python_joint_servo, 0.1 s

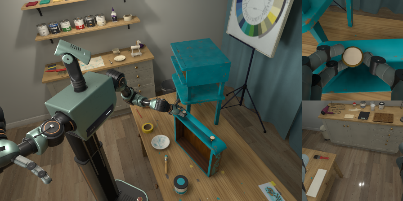R joints 63 101 120 -98 101 -46, 365 -518 860, 77 -39 -50, -47 -88 -4, 126, tips 0 -75 146, 12 74 147, -12 74 147. L joints -13 31 128 -17 -93 152, 427 465 337, 41 65 -64, 82 -57 -6, 20, tips 0 22 145, 12 -20 146, -12 -11 147. Torso joints 928. Camera 809 -561 1324, -41 67 -62, 88 47 -9
right.servo_j([1.106, 1.757, 2.086, -1.711, 1.762, -0.808])
right.gripper.move(0.126)
right.move_thumb(0.000, -0.075, 0.146)
right.move_index(0.012, 0.074, 0.147)
right.move_middle(-0.012, 0.074, 0.147)
left.servo_j([-0.229, 0.538, 2.242, -0.295, -1.631, 2.660])
left.gripper.move(0.020)
left.move_thumb(0.000, 0.022, 0.145)
left.move_index(0.012, -0.020, 0.146)
left.move_middle(-0.012, -0.011, 0.147)
torso.move(0.928)

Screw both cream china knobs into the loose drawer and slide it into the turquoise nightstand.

right.servo_j([1.106, 1.759, 2.087, -1.709, 1.761, -0.807])
left.servo_j([-0.229, 0.534, 2.243, -0.298, -1.632, 2.659])
left.gripper.move(0.005)
left.move_thumb(0.000, 0.017, 0.144)
left.move_index(0.012, -0.017, 0.145)
left.move_middle(-0.012, -0.009, 0.146)
